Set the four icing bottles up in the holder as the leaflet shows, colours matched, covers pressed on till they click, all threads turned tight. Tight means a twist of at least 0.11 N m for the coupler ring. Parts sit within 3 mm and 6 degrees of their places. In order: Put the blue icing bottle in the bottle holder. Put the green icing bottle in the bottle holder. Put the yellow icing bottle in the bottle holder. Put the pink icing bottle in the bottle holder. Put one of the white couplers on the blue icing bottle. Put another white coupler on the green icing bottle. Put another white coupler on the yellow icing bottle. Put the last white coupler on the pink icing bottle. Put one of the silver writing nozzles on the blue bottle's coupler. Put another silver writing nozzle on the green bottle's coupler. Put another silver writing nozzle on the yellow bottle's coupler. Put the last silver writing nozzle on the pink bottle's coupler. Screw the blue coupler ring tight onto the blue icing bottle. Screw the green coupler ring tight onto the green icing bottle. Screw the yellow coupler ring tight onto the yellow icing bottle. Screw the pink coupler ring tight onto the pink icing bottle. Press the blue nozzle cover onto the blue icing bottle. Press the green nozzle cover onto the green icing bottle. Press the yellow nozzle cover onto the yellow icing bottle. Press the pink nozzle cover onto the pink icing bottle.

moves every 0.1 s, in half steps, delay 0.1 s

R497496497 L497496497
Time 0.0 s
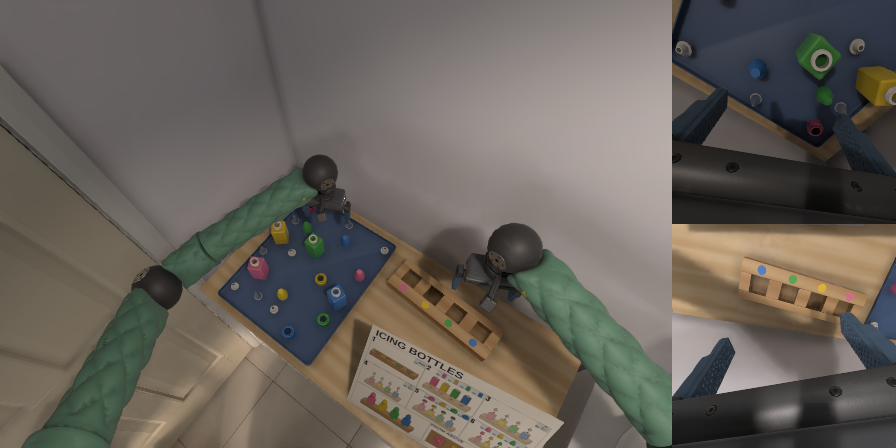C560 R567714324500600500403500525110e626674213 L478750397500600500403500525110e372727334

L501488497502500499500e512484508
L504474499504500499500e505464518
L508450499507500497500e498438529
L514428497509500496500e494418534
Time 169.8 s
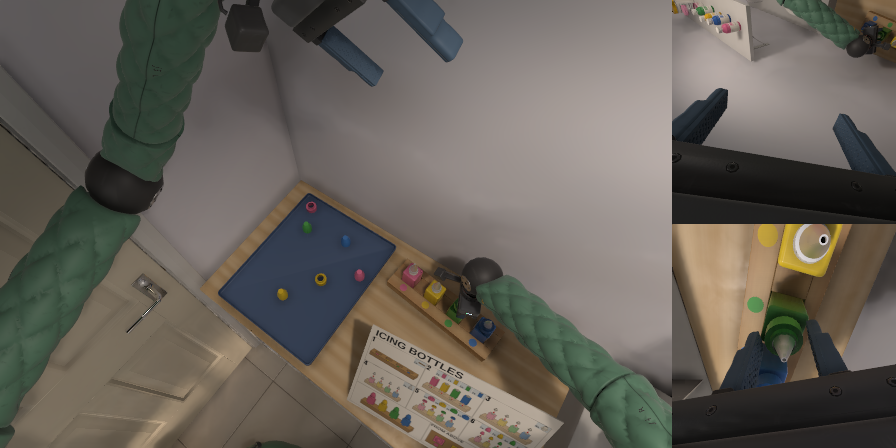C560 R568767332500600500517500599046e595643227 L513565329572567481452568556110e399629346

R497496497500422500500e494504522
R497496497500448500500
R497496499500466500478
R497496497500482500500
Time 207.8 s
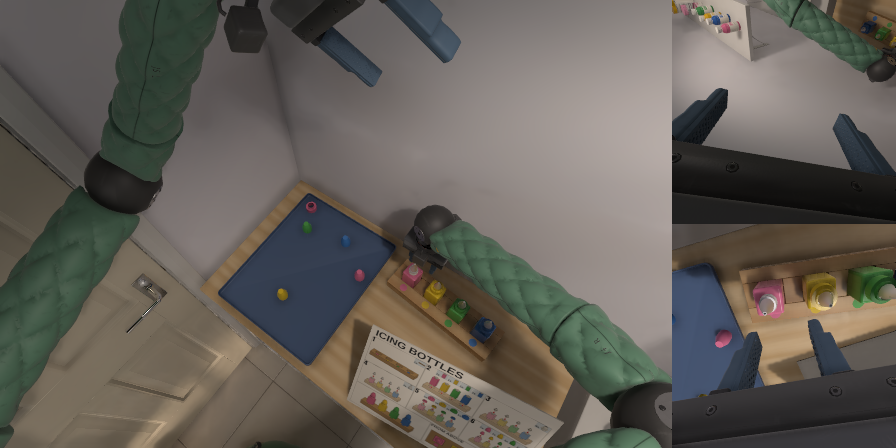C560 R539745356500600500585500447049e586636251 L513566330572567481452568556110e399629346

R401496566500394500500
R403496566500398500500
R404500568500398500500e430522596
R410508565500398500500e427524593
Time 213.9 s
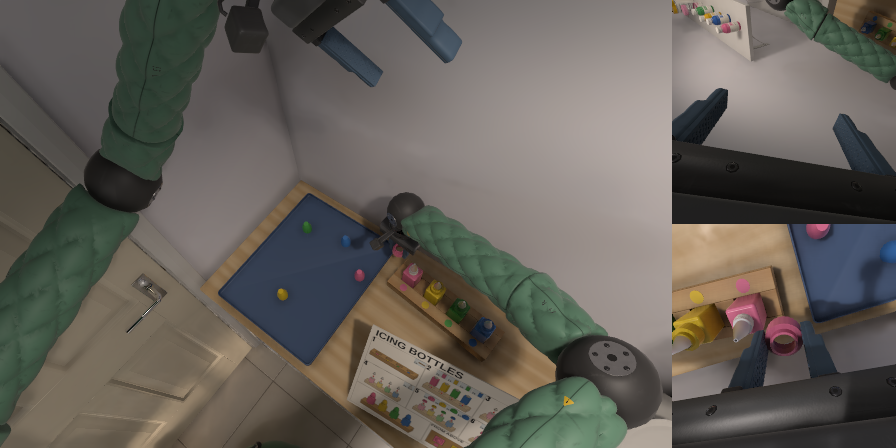C560 R530753368500600501427500568034e579643263 L513565330572567481452568556110e399629346

R534496467
R518506480
hold
R499500496
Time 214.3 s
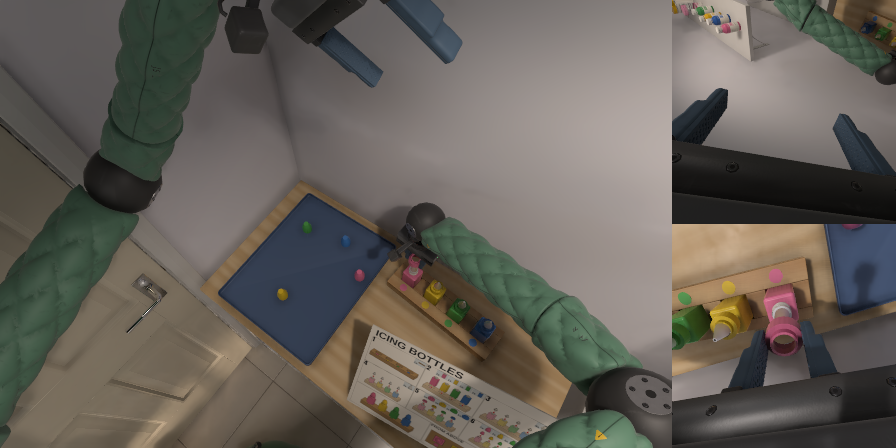C560 R538752360500600500427500568034e584643254 L513566329572567481452568556110e399629346

hold
hold
hold
hold
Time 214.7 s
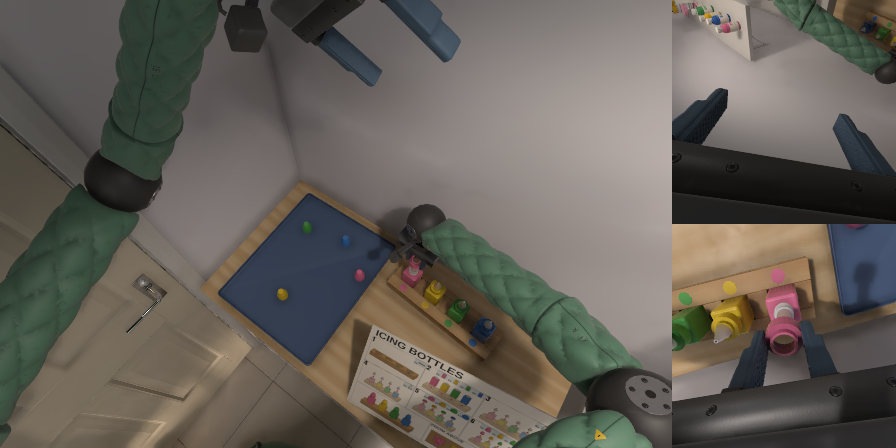C560 R539753360500600500427500568034e584643253 L513566330572567481452568556110e399629346

R497510499
R497524499
R497536499
R497540499500502500500
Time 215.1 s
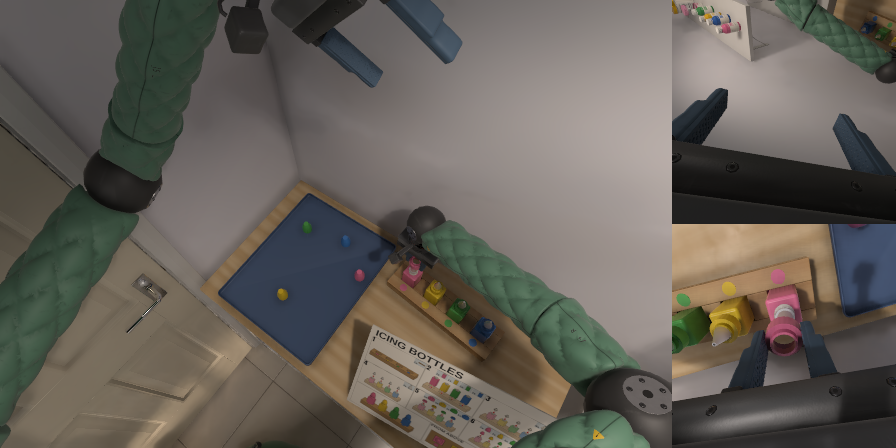C560 R539755360500600500427500569034e584644254 L513566329572567481452568556110e399629346

R497536497500504500500e484524525
R497524499500508500500
R497512499500514500500
R499508496500518500500
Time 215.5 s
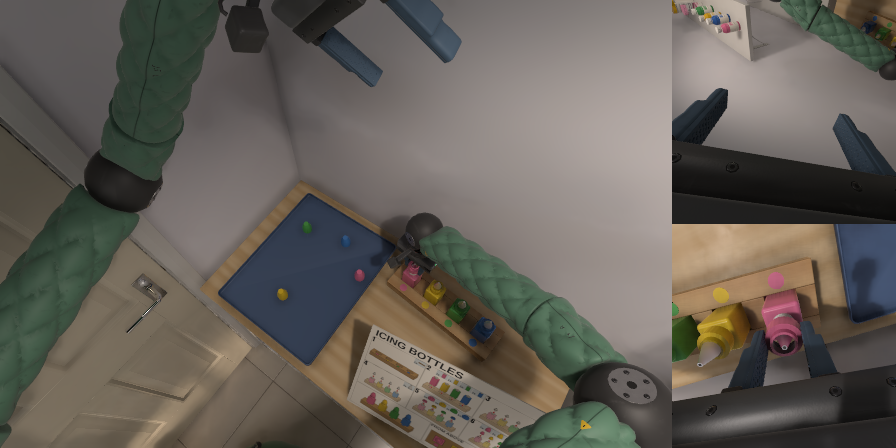C560 R539763360500600500429500571034e582647256 L513566330572567481452568556110e399629346

R499506496502522499500
R497506497502522499500
R497506497500518500500
R497504499500514500500
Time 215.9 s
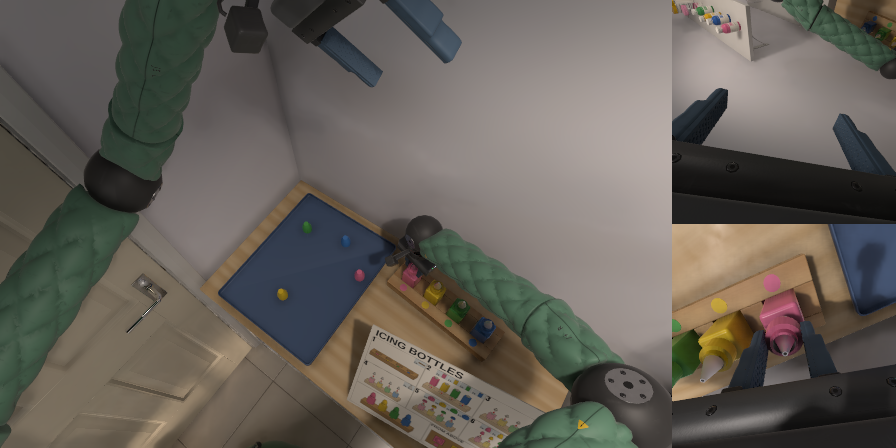C560 R539765360500600500440500580034e582648256 L513566330572567481452568556110e399629346

R497500499500510500500
hold
hold
R499498498500522500500
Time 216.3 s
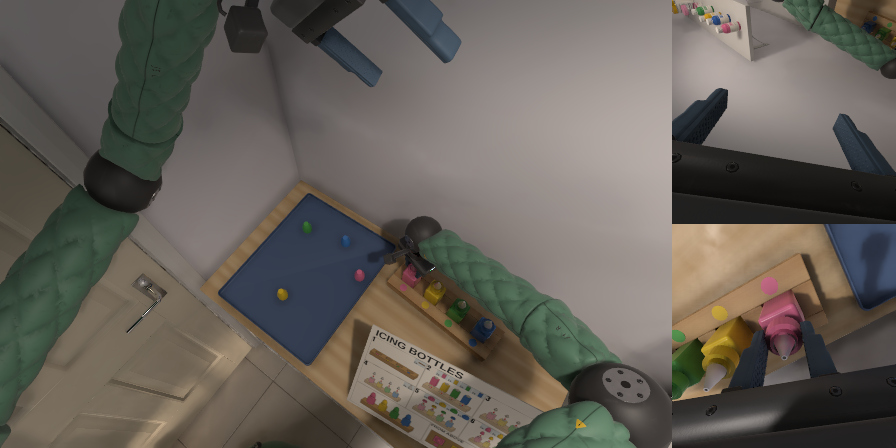C560 R539766360500600500446500584034e582649257 L513566330572567481452568556110e399629346

R499498498500548500500
R497498499500578500500e491510514
R497498499500600500500
R497498499500612500500
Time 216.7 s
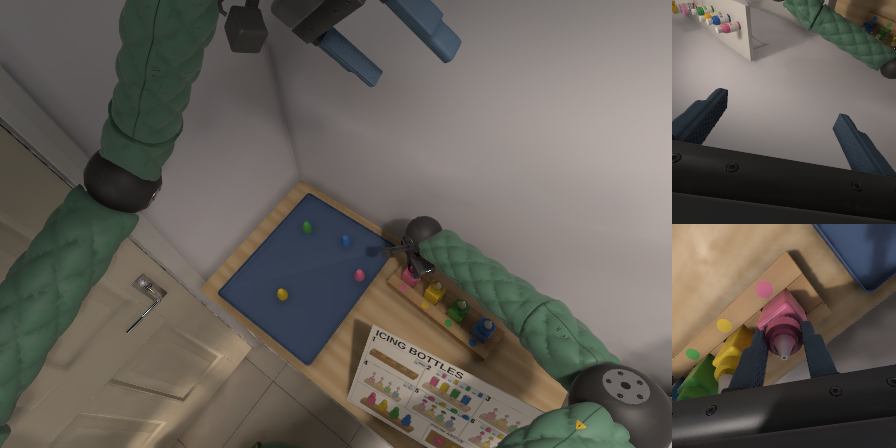C560 R539766360500600500474500597034e582649257 L513566330572567481452568556110e399629346

R499498498500612500500e492514512
R499500498500612500500
R497500499500610500500
R497500499500614500500e491514514
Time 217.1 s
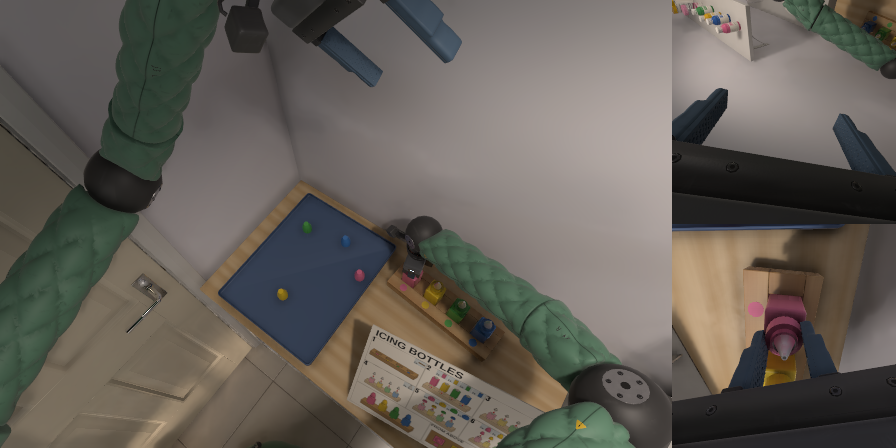C560 R539766360500600500551500586034e582650256 L513566330572567481452568556110e399629346

R499500498500612500500
R497500497500614500500
R497500497500614500500
R497500497500614500500e492512512
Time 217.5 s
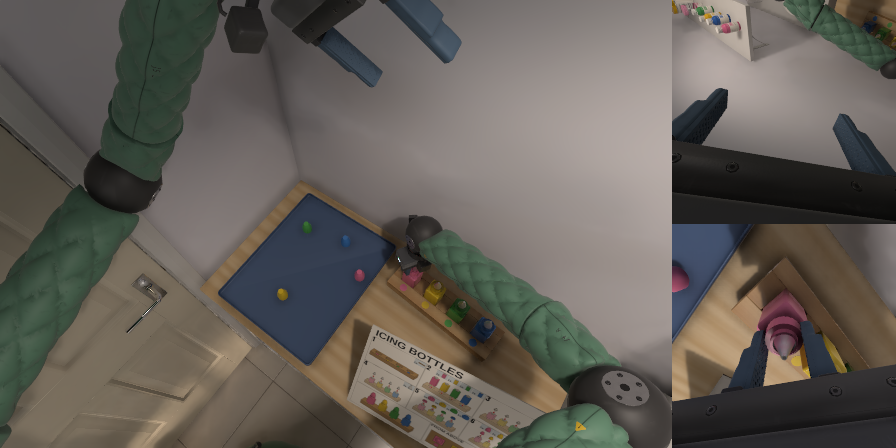C560 R539766360500600500599500513034e582651256 L513566330572567481452568556110e399629346

R497498499500612500500
R497500499500610500500
R497500497500614500500
R497500497500612500500e491518510
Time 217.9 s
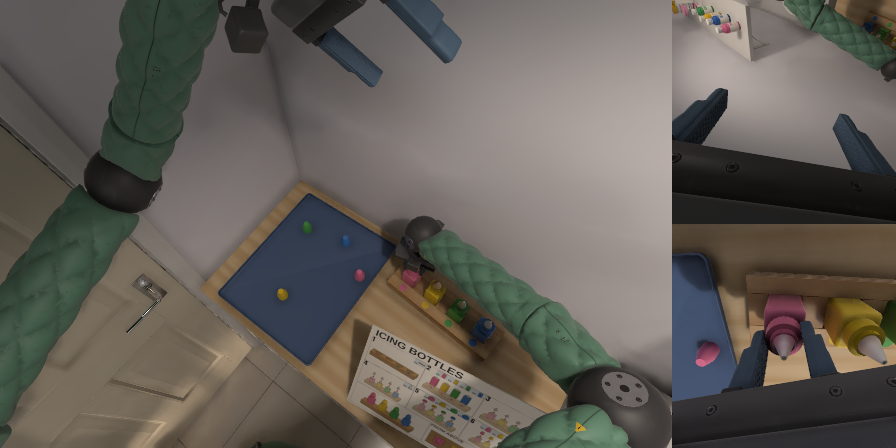C560 R539766360500600500578500437034e583652255 L513566330572567481452568556110e399629346

R497500499500610500500
R497500499500610500500e491514514
R497500497500610500500
R497498499500592500500
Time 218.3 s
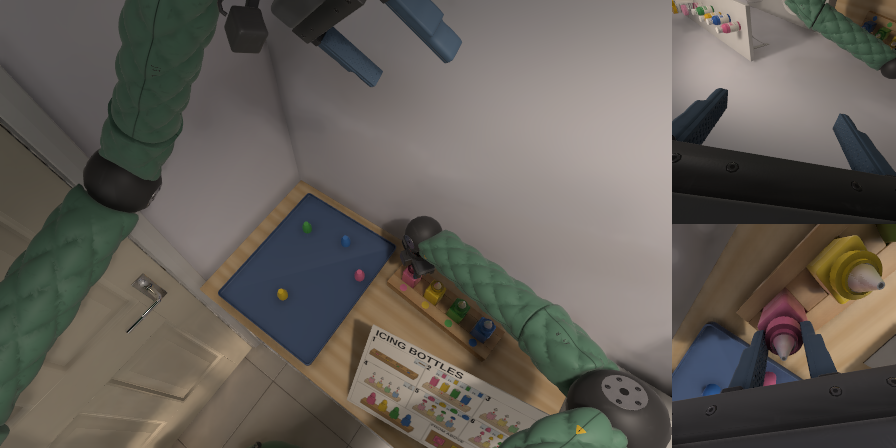C560 R539767360500600500518500402034e582653255 L513566330572567481452568556110e399629346

R497498499500574500500
R497498499500554500500e491508514
R497498499502536499512
R497498499502520499500
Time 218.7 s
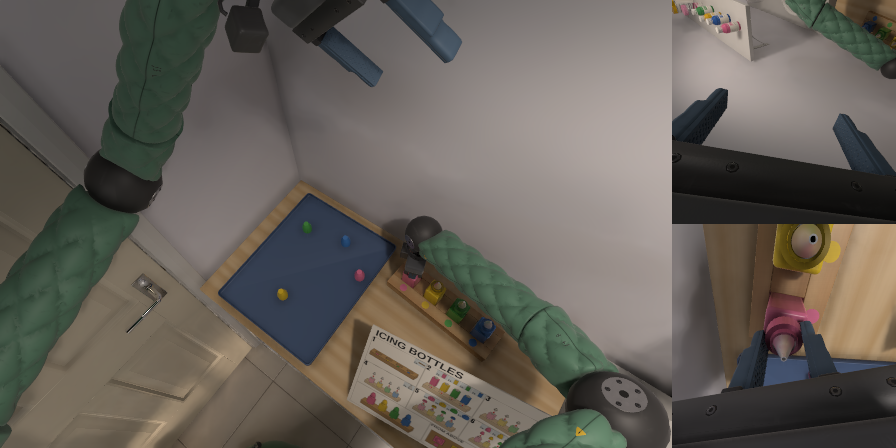C560 R539767360500600500463500407034e583654255 L513566330572567481452568556110e399629346

hold
R497498499500500500500
R497496499500494500500
R497496497500476500500
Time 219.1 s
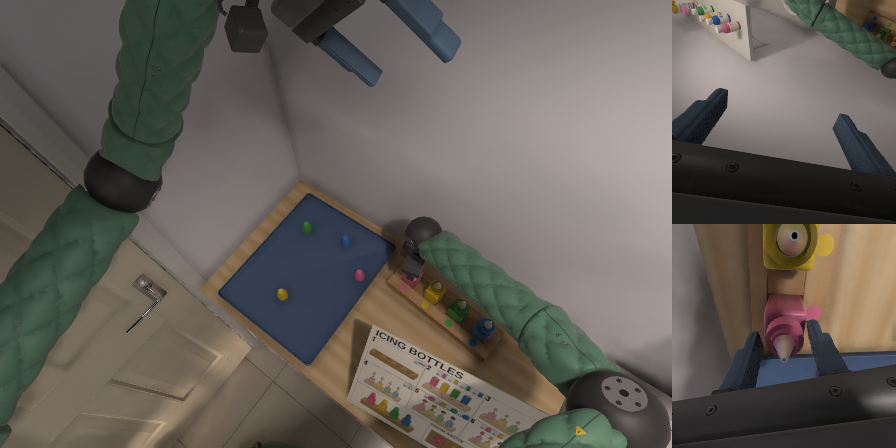C560 R539767360500600500456500410046e583654255 L513566330572567481452568556110e399629346

R497496497500452500500
R497496497500426500500
R497496499500406500500e489504517
R497496499500398500500
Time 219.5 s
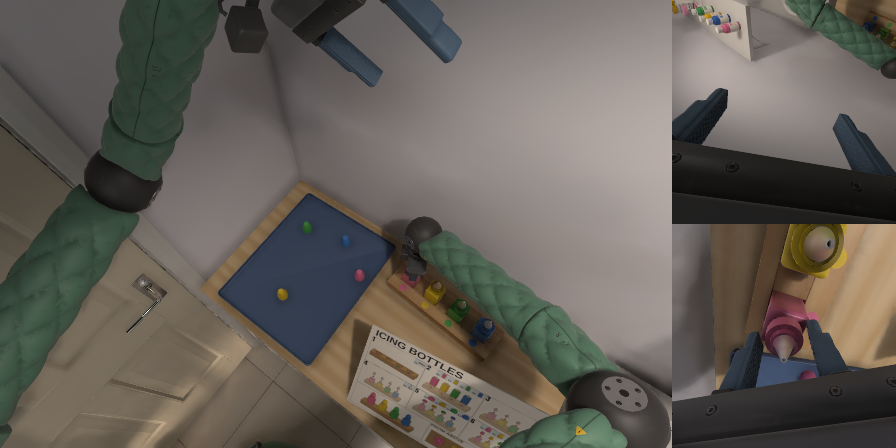C560 R539767360500600500486500401046e583654255 L513566330572567481452568556110e399629346

R497496499502394499500
R497496497500396500500e491508514
R499496496500394500500
R497496499500396500500e488504520
